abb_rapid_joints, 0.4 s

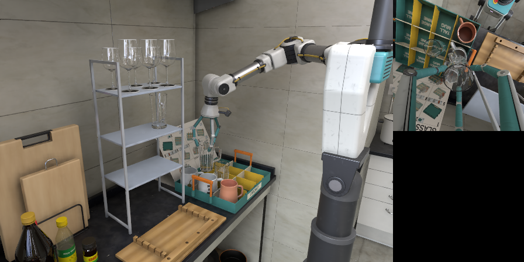R joints 97 38 -117 101 86 -64 -20, 613 -181 270, 8 1 -100, 11 99 2, 67, tips 0 -39 198, 34 21 199, -35 22 199. Torso joints 549. Base. Camera -143 823 746, 60 -74 -31, -77 -63 1
MoveAbsJ [96.6,38.1,-117.5,100.6,86.3,-63.6,-20.4], vmax, fine, tool0;
g_MoveTo 67.0;
Set_thumb [0.0,-38.5,198.4];
Set_index [34.1,20.9,199.3];
Set_middle [-35.0,21.7,199.1];
Set_torso [549.0];
Set_base [0.0,0.0,0.0];

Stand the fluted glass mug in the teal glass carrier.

MoveAbsJ [92.4,35.6,-116.1,79.7,92.9,-62.0,-42.4], vmax, fine, tool0;
g_MoveTo 52.0;
Set_thumb [0.0,-9.1,190.7];
Set_index [-3.6,-2.4,186.4];
Set_middle [3.1,-3.0,186.1];
Set_base [-0.1,0.0,0.0];
